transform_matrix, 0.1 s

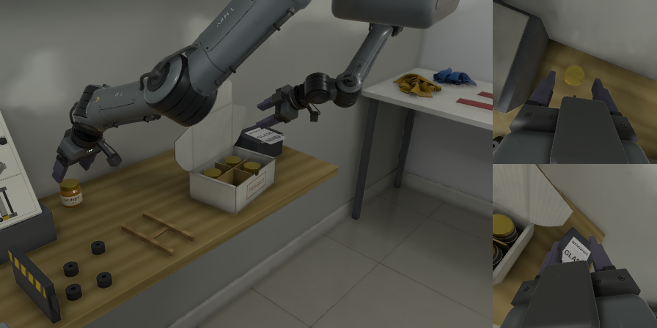R 403 -210 156, 82 0 -57, 40 -71 58, 54. L 663 290 107, 55 0 -84, -1 -100 0, 72. Base. Camera -240 935 660, 46 -76 -46, -85 -53 3
right matrix: 0.407 0.398 0.822 0.403 0.705 -0.709 -0.005 -0.210 0.581 0.581 -0.569 0.156; gripper: 0.054
left matrix: 0.837 -0.007 0.548 0.663 -0.006 -1.000 -0.003 0.290 0.548 -0.001 -0.837 0.107; gripper: 0.072
base: 0.000 0.000 0.000

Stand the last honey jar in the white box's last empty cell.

right matrix: 0.407 0.399 0.821 0.402 0.705 -0.709 -0.005 -0.210 0.581 0.581 -0.570 0.155
left matrix: 0.837 -0.007 0.548 0.663 -0.006 -1.000 -0.003 0.290 0.548 0.000 -0.837 0.106
